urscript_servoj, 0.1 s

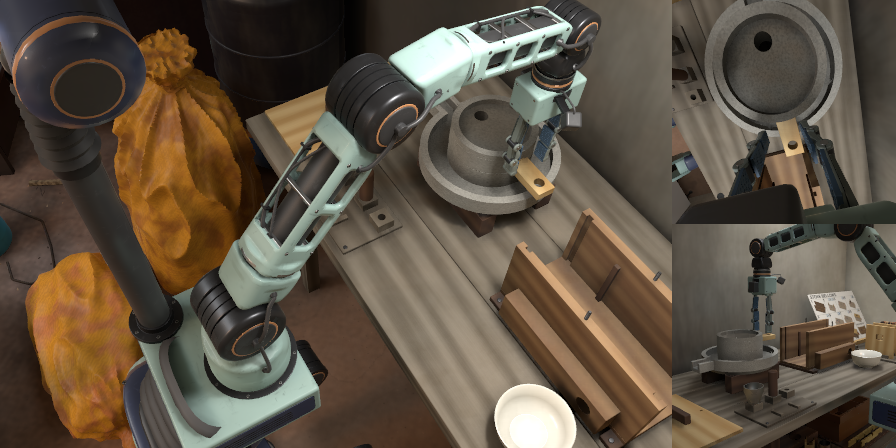R joints -3 33 4 70 -2 76 -82, 605 55 187, 1 0 -100, 100 -1 1, 56. Torso joints 239. Base. Camera -54 -475 1070, 27 52 -81, 87 -49 -2
servoj([-0.0506, 0.5838, 0.0747, 1.2233, -0.0423, 1.3263, -1.4346])
rq_move(152)
set_torso([0.239])
set_base([0.000, 0.000, 0.0000])

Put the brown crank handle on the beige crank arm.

servoj([-0.0910, 0.4851, 0.0866, 1.3346, -0.0426, 1.3157, -1.3803])
